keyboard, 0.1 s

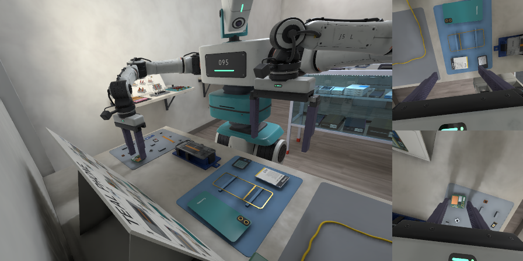R -275 363 653, 0 100 0, -81 0 59, 58. L 200 251 462, 0 100 0, -70 0 71, 128. Base. Camera 393, -4 40 92, 99 10 0

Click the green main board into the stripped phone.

R> f4
